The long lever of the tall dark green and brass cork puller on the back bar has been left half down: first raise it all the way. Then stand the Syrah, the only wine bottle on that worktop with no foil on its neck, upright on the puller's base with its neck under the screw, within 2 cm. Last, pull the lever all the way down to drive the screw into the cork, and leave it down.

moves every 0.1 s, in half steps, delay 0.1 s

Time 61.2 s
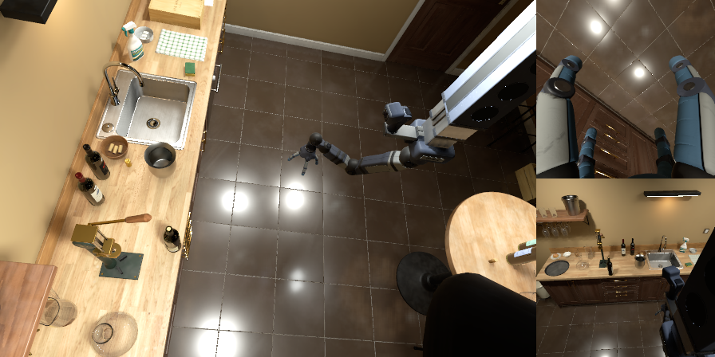C562 R631927495500600500494500400150t500414647i586500647m500586647r414500647e689883467

hold
R496500497502502502500t500504500i496500500m500496500r504500500
R490498490503504507500t500507500i493500500m500493500r507500500
R483496482504506513500t500510500i491500500m500491500r509500500
R478494477507510518500t500510500i490500500m500490500r510500500
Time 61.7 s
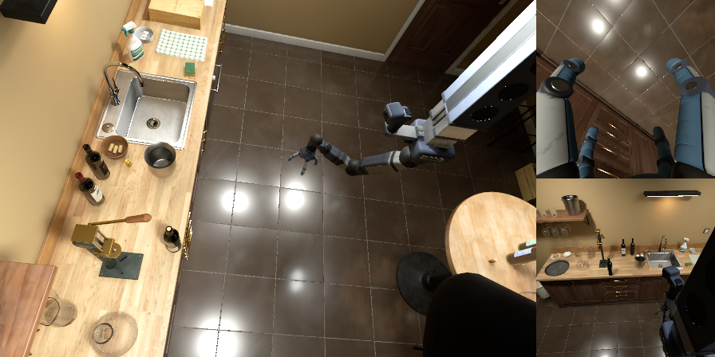C562 R629926493495600502491501400141t500422647i578500647m500578647r422500647e690884465

R475492473508512522500t500508500i490500500m500490500r510500500
R470488468507514526500t500506500i489500500m500489500r511500500
R468482463505516529500t500505500i489500500m500489500r511500500
R467476457502516533500t500506500i489500500m500489500r511500500
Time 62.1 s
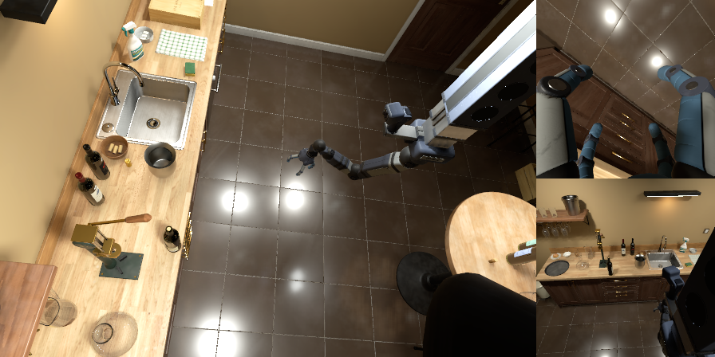C562 R623924486478597508480504402118t500431647i565500647m500565647r435500647e695888460

R470470456501516535500t500507500i489500500m500489500r511500500
R472464456500516535500t500507500i496500500m500496500r504500500
R474460456495516536500t500508500i496500500m500496500r504500500
R476458455493514535500t500508500i496500500m500496500r504500500
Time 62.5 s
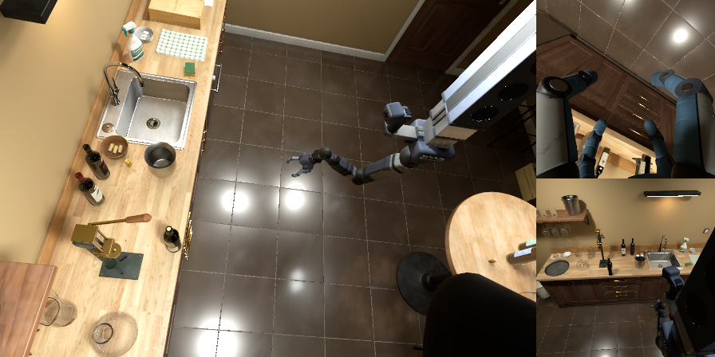C562 R616916477455588512468497405101t500440647i557500647m500557647r443500647e702891455

R478454455491514535500t500500499i494500499m500494499r506500499
R480450455489512535500t500509499i479500497m500479497r521500497
R482448454487512534500t500499500i499500500m500500499r501500500
R485446452485510534500t500502500i505500500m500505500r495500500
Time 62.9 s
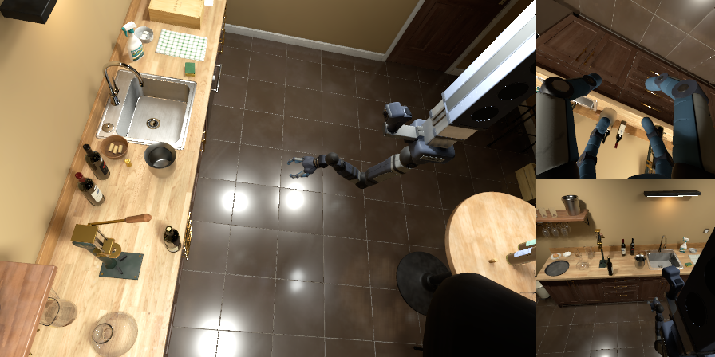C562 R611905467435575511462481410081t500447646i544500646m500544645r456500646e708893452

R487442453483508533500t500502500i507500501m500507501r493500501
R489440453481508533500t500501500i505500500m500504501r495500500
R490440455479508533500
R490438455478506532500t500499500
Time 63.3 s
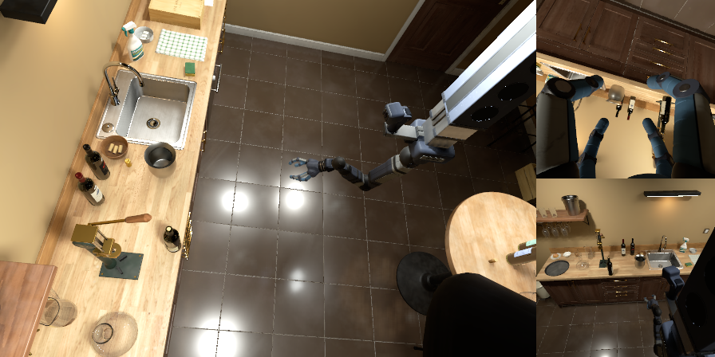C562 R608891458419559507464459416090t500447647i552500646m500552647r448500646e712894449

R493436454478504530500m500501500e514502501
R495436454476502530500e509502504
R496436456474500530500e509502504
R496436455474498530500
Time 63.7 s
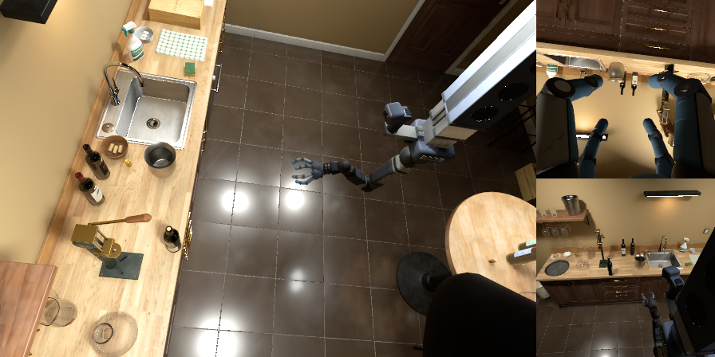C562 R606877449408540500473438426091t500447647i553500646m500553647r447500646e715895449

R496436455474496528500
R498436455473494525500
R497434461473494525500
R499434461473492525500
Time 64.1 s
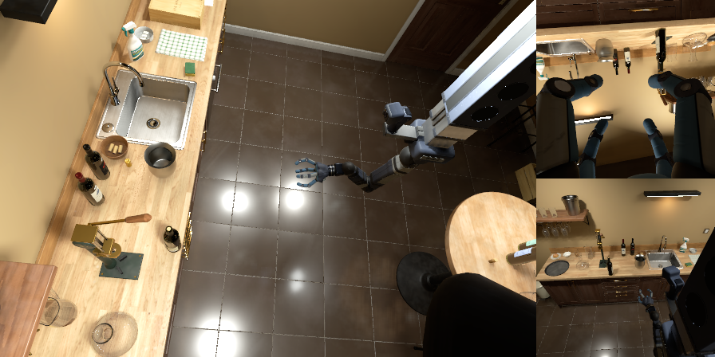C562 R606862439403521491488421440091t500446647i553500646m500553647r447500646e715895448

R501434462471492525500
R501434464471490525500
R501436464471488525500
R502436466471488523500
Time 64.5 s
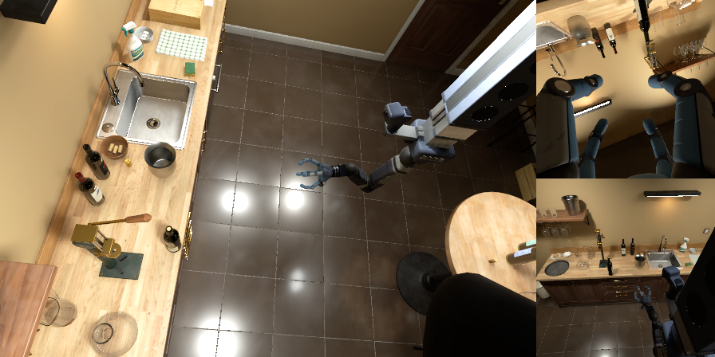C562 R606847431402500482507409458091t500446647i553500646m500553647r447500646e714895448

R504434468472486521500
R504434468474484521500
R505436472474484521500
R508436471474482521500
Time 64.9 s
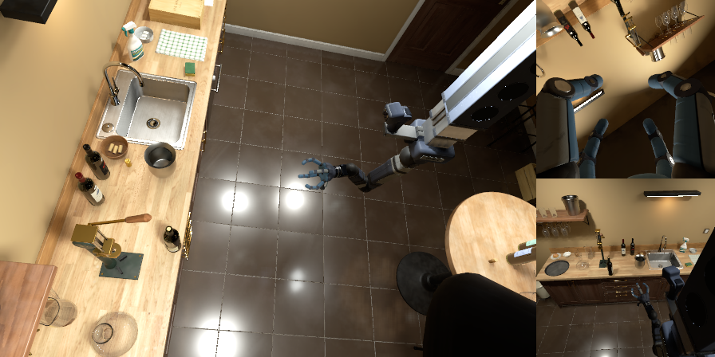C562 R607833424405481474525405480091t500446647i553500646m500553647r447500646e710894448

R507436475474482521500
R506440479476482520500
R510444481478482518500
R509448485481482517500
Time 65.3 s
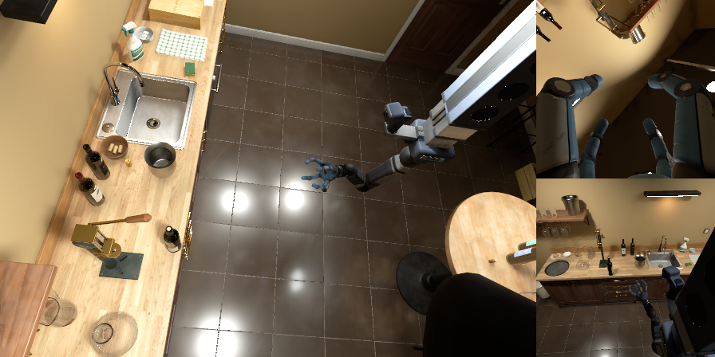C562 R609819419414462467540408501091t500446647i553500646m500553647r447500646e706893447

R508456489483484515500
R508462491485486513500
R507470493488488510500
R505474495490492508500
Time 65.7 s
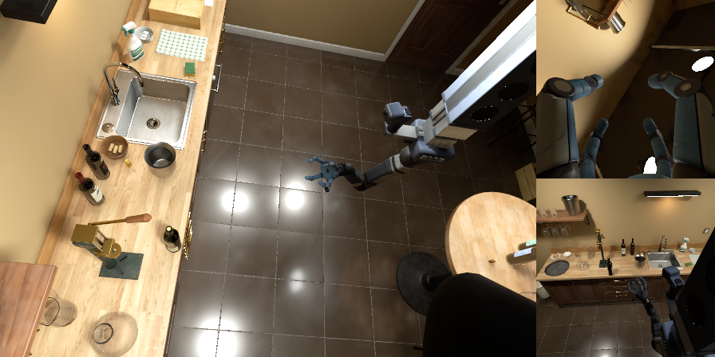C562 R611811417421451463547413516091t500446647i553500646m500553647r447500646e702892448

R505482497493494505500
hold
R500498500500500502500
R500500500
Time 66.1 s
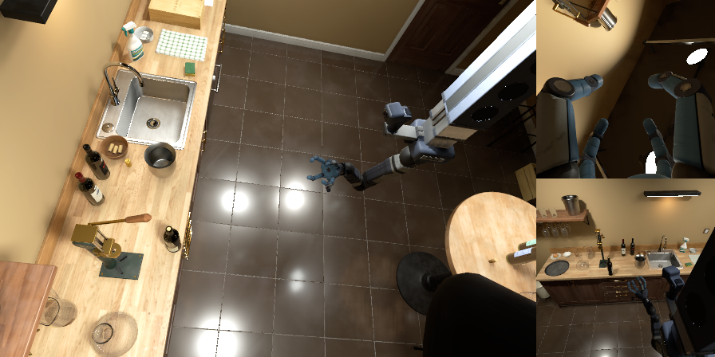C562 R611808417424448463549415520091t500446647i553500646m500553647r447500646e701891447

hold
hold
B501500501
B505499502
B511497504
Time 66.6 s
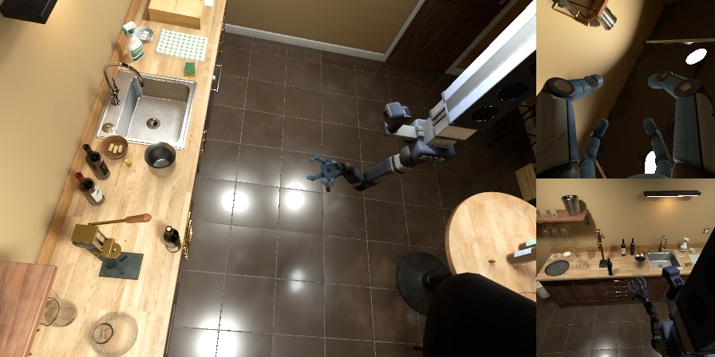C562 R611808416424447462549415520091t500446647i553500646m500553647r447500646e701891448

B517495507
B523494510
B528493512
B533492514
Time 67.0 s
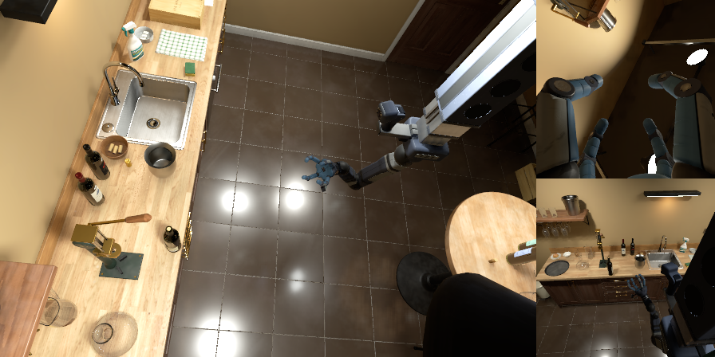C562 R603808416425447460548415521091t500446647i553500646m500553647r447500646e692891450

B538490516
B542489518
B547488520
B551488522
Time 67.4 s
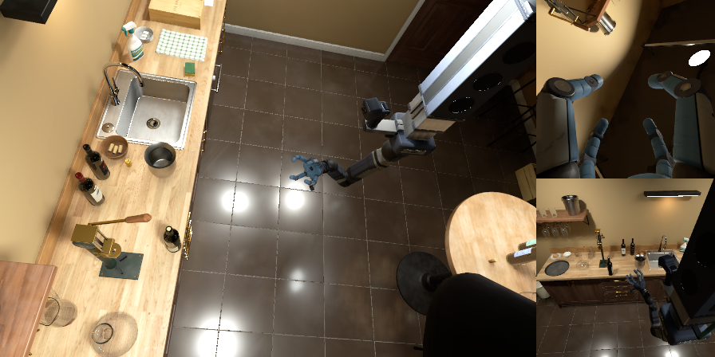C562 R587808415427447457547415524091t500446647i553500646m500553647r447500646e674891453

B555487523
B558486525
B562485526
B565484527
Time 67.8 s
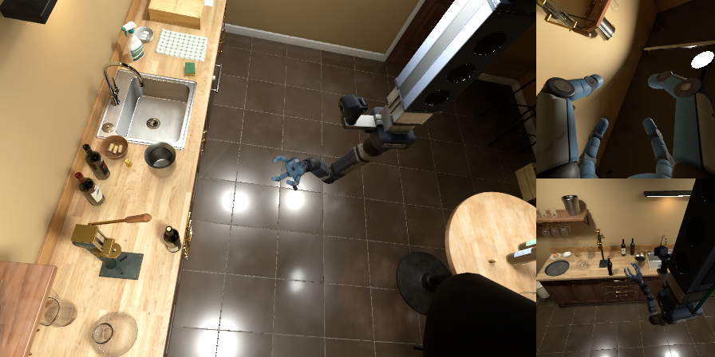C562 R565808411430447451545415527091t500446647i553500646m500553647r447500646e649891456

B567484528
B569484530
B571483531
B572483531
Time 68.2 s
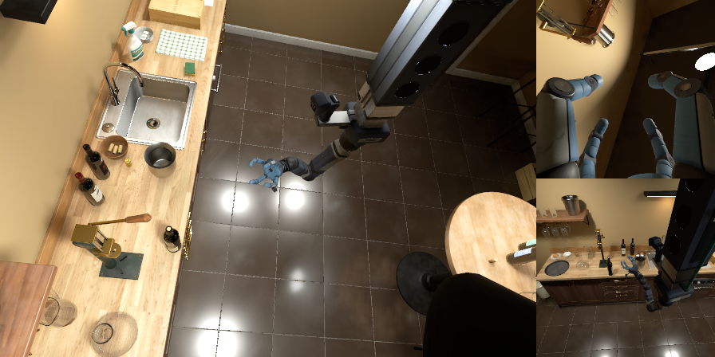C562 R540808405435447445543415531091t500446647i553500646m500553647r447500646e620891457

B572483531
B573483531
B573482531
B573482531
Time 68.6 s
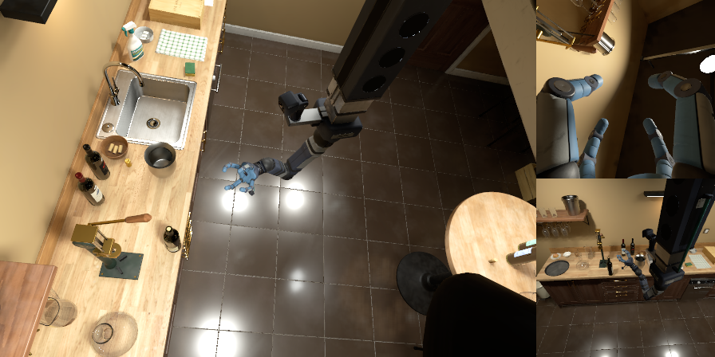C562 R514808397440447440540415535091t500446647i553500646m500553647r447500646e588891456

B572483530
B570483530
B568484529
B566484528
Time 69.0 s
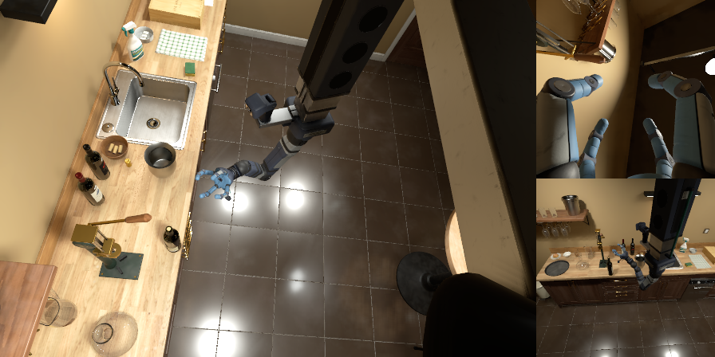C562 R489808386446447434536415538091t500446647i553500646m500553647r447500646e558891451

B564485527
B561485526
B557486524
B553487523
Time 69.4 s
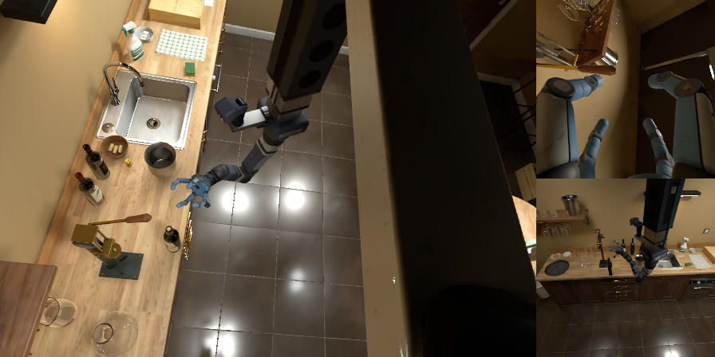C562 R468808375451447430533415541091t500446647i553500646m500553647r447500646e532891445

B549488521
B545489519
B541490517
B536491515
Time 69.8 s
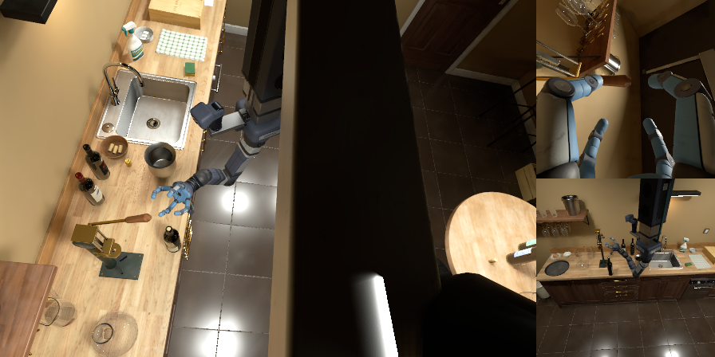C562 R454808365455447428531415543091t500446647i553500646m500553647r447500646e513891439

B531492513
B525493511
B520495509
B515496507
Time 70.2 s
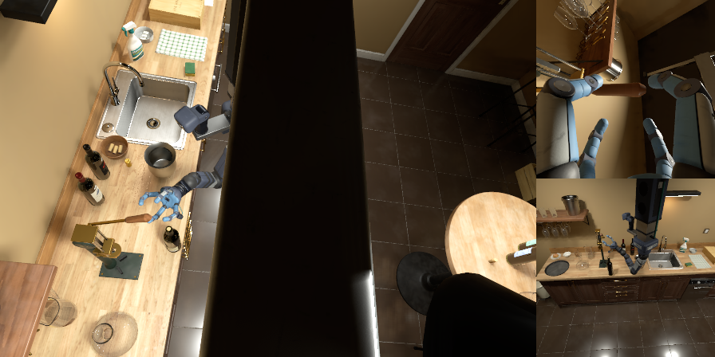C562 R445808360458447426529415544091t500446647i553500646m500553647r447500646e502891436

B509497504
hold
hold
hold
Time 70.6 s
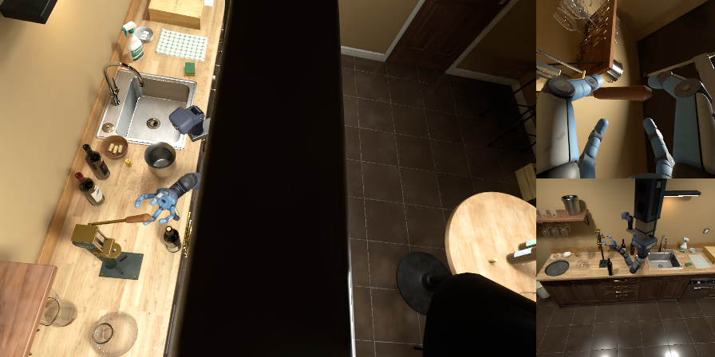C562 R444808358459447426529415544091t500446647i553500646m500553647r447500646e500891435

hold
hold
E502509
E509533
E518564
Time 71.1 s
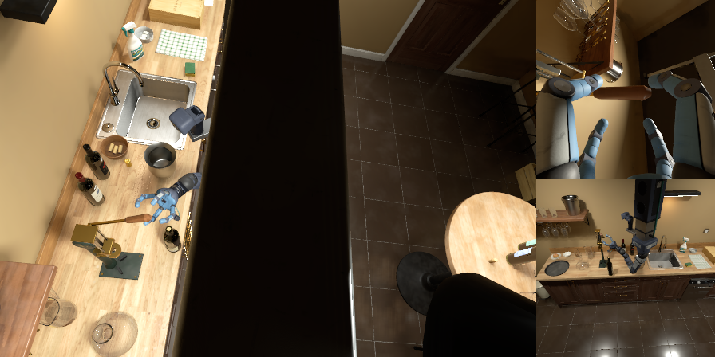C562 R444808358458447426529415544091t500446647i553500646m500553647r447500646e500891435

E525589
E526597
E522581
E514551
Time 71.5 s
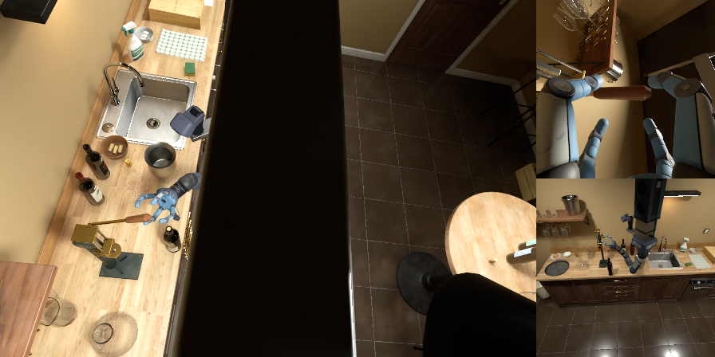C562 R444808358458447426529415544091t500446647i553500646m500553647r447500646e500891435

hold
hold
hold
hold
